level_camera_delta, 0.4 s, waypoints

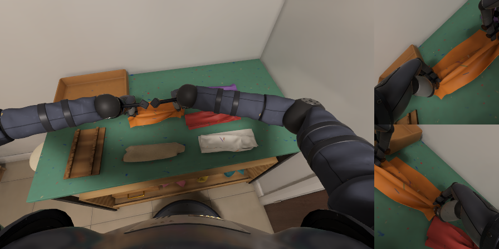R -43 567 431, -3 100 0, -25 -1 97, 0, tips 11 46 121, 18 56 125, 4 59 125, -13 52 122, -28 54 110. L -220 566 401, 3 100 1, 8 1 -100, 0, tips 10 -47 121, 18 -54 125, 3 -55 125, -13 -49 122, -28 -51 109. Base. Head 0 58. Camera 1410, 0 85 53, 100 0 0

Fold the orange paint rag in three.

R500482494t508523488i502481492m501493497r500500500l500500500 L500480490499500499500t508478488i502517493m502509496r500500500l500499500 B500500500 E501500
